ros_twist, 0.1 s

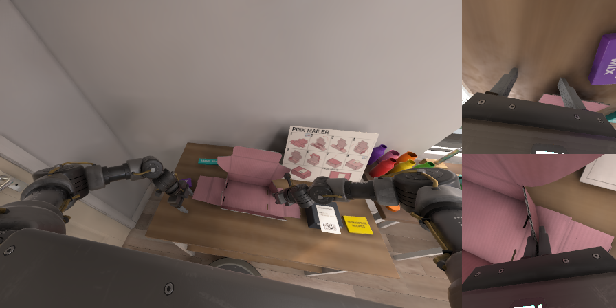R 513 -153 19, 38 32 -87, 56 -83 -6, 3. L 399 279 16, 0 -29 -96, 100 1 -1, 80. Base. Camera 122 15 768, 64 11 -76, 17 -99 0

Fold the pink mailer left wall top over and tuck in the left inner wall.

right_twist: {linear: {x: 0.000, y: 0.000, z: 0.000}, angular: {x: 0.00, y: 0.00, z: 0.00}}
right_gripper: {position: 0.000}
left_twist: {linear: {x: -0.014, y: -0.042, z: 0.013}, angular: {x: -0.43, y: -0.13, z: -0.01}}
left_gripper: {position: 0.100}
cmd_vel: {linear: {x: 0.000, y: 0.000}, angular: {z: 0.00}}
